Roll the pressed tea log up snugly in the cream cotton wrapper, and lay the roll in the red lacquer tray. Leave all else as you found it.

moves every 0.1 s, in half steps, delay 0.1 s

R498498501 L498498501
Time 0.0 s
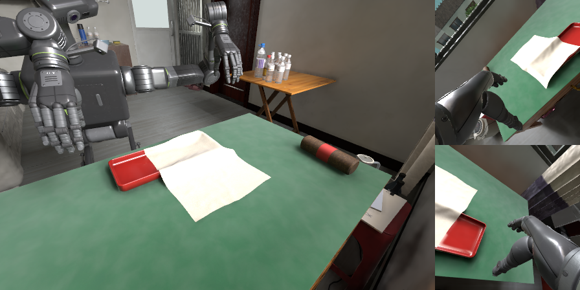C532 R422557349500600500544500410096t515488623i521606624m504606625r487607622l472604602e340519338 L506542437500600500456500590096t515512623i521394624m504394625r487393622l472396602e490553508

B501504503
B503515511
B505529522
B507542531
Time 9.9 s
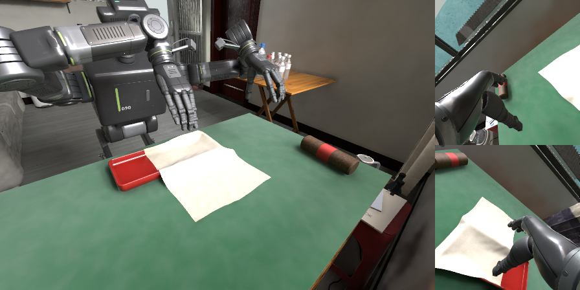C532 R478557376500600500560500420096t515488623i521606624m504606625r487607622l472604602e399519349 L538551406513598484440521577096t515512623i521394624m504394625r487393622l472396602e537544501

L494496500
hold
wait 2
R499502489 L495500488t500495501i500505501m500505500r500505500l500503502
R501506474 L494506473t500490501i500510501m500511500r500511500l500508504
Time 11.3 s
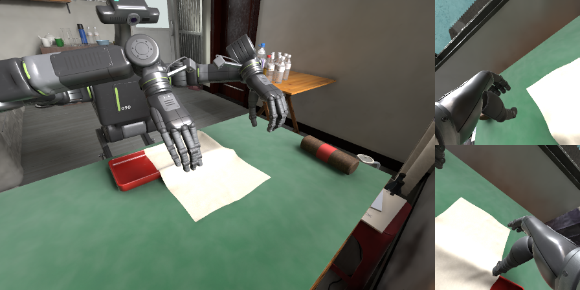C532 R483567345504600503562500421096t515488623i521606624m504606625r487607622l472604602e390530341 L535563374507599485439516578041t515481624i521425626m504425625r488425622l473420609e538544475

R505538446501500496500 L490534411499498504500t500491500i500511500m500511500r500511500l500512500
R502540470 L489538424t500490500m500505500r500505500l500505500
R499532489 L492540445500500503500t500496500m500504500r500504500l500505500
R498520499 L494540468t500496500
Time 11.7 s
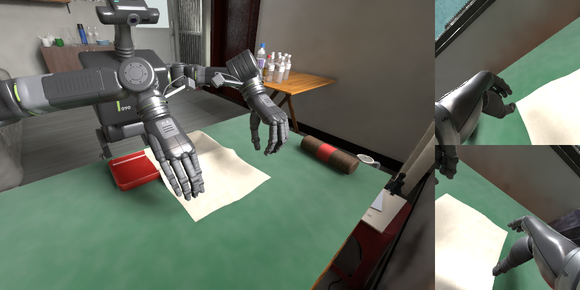C532 R484576335506600504562499422096t515488623i521606624m504606625r487607622l472604602e387537339 L533571356504599485438514577018t515470625i521438626m504437625r488436622l472433609e535547459

L498534487t500496498i500504499m500503499
R497502503 L500524497t500498500i500501500m500501500
L499510502e500502500
R499498502 Li500498500m500499500
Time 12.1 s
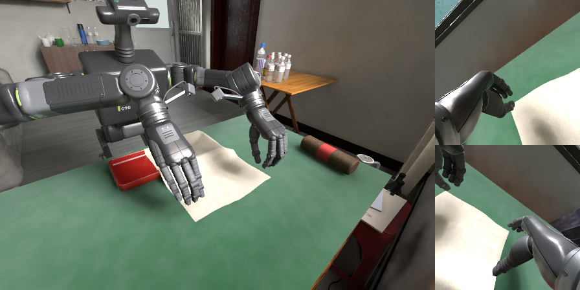C532 R484578335507600503562499422096t515488623i521606624m504606625r487607622l472604602e387538339 L533577353503599485438513577012t515467624i521440625m504439625r488438622l472436609e534551455

Li500499500
L499498502
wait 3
R497496503 L500496503
hold
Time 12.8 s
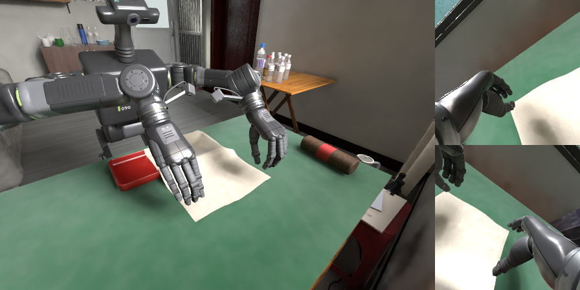C532 R484578335506600503562499421096t515488623i521606624m504606625r487607622l472604602e387538339 L533578353503599485438514577014t515468625i521439626m504438625r488438622l472436609e534550456

hold
hold
R497502500 L499504502
R497512503 L499514502
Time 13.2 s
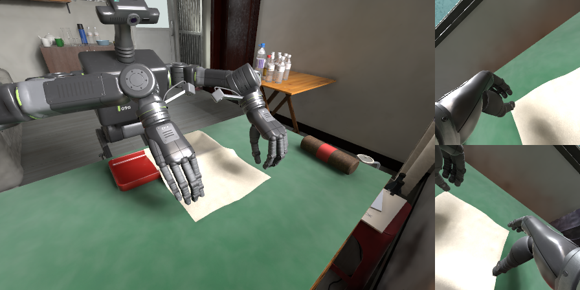C532 R484578335507600503562499422096t515488623i521606624m504606625r487607622l472604602e387538339 L533578354503599485438514577014t515468625i521439626m504438625r488438622l472436609e534550456

R496526505 L499526502
R496534505500502500500 L499532504
R497536503 L499536504500502500500
R497532503 L497534503
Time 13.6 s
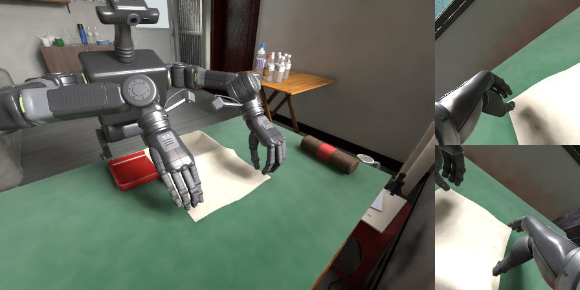C532 R483584336506600503561499421096t515488623i521606624m504606625r487607622l472604602e387541338 L533584354503599485438513577014t515468625i521439626m504438625r488438622l472436609e534553457

R497528503 L499528502
R497522500 L498520499
R495514490 L497514492
R493508481 L492512482
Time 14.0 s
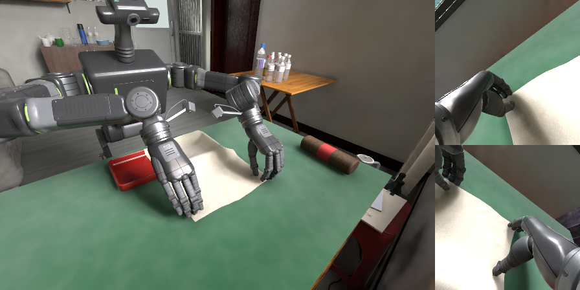C532 R483589336507600503561498421096t515488623i521606624m504606625r487607622l472604602e387544338 L533589354503599485439514578014t515467624i521439626m504438625r488438622l472436609e535556457

R491506468 L488512468500500500500
R489506458 L486512456e483500459
R486506453 L484512451
R486506456 L484512454t503502501
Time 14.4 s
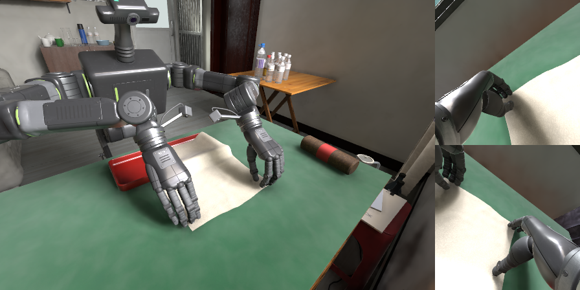C532 R482589329507600502562498421096t515488623i521606624m505607625r487607622l472604602e384545337 L531589347503599485439514578012t513466624i521439626m504438625r488438622l472436609e532556452

R488504465 L486510464t504503501
R490504478m498499501 L490510475
R494504489 Lt505504501
Lt505504501
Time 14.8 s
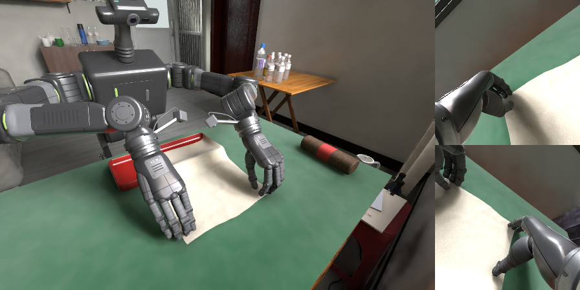C532 R480589323507600502561497421096t515488623i521606624m505607625r487607622l472604602e382546337 L530589341503599485439514578012t513466624i521439626m504438625r488438622l472436609e529556445

hold
L496510499t505505501
hold
R497500500 L496504499t504512501i500494500m500494500r500494500l500494500
R497490500 L497496500t503520501i500488500m500489500r500490500l500489500
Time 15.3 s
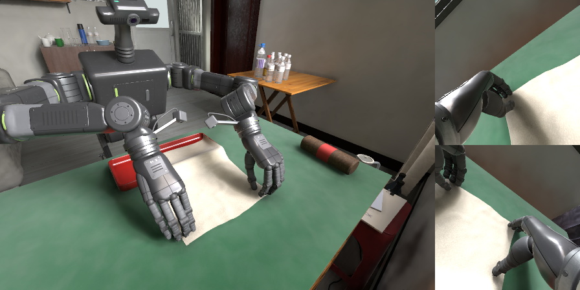C532 R480589322507600502561497421096t515487623i521606624m504607625r487607622l472604602e382546337 L529589340503599485439514578012t516466623i521439626m504438625r488438622l472436609e529556444

R497472500 L497478500t502528500i500484500m500485500r500485500l500487500
R499448502 L497454503t501532499i500483500m500483500r500482500l501486500
R489434506 L502438507498496499500t498523498i500483500m500483500r500483500l501486500
R475438510m501500500 L508440512497492500500t497511500i500483500m500483500r500483500l500486498
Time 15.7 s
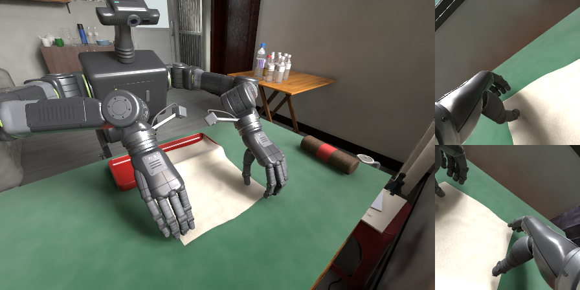C532 R480585322507600503561499421096t515488623i521606624m503606626r487607622l472604602e382543337 L529585340503599485439513578057t519494624i521421626m504422625r487422622l472421609e529554444

R454450513 L520458517497484500500t499506501i500484500m500484500r500483500l500487496e500476503
R435460517499500502500 L533472523497474500500t500503501m500489500l500491496
R419468522499500504500 L539482529496468502500t498501501
R412472524 L540488533496466502500l499495498
